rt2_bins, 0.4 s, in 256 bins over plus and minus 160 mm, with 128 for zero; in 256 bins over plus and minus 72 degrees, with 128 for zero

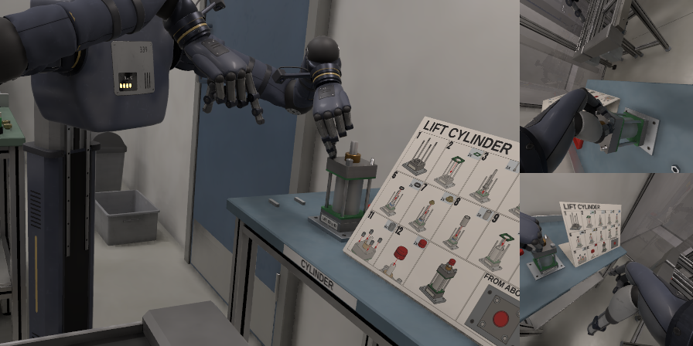R 467 -109 254, 1 26 -97, 100 -5 0, 72, tips 15 -12 123, 15 106 124, 6 44 74, -10 40 66, -21 39 60. L 551 141 166, 31 13 -94, -39 92 1, 0, tips 15 -36 124, 16 -59 126, 7 -44 65, -10 -41 58, -21 -40 53. Base. Camera 1056 -956 427, -51 82 -26, 83 54 9

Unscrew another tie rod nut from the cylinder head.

0 128 128 128 128 128 128 65 128 128 128 128 128 128 128 128 128 128 128 128 128 128 128 129 128 128 128 128 208 255 128 128 128 128 128 128 128 127 127 128 128 128 128 127 127 128 128 128
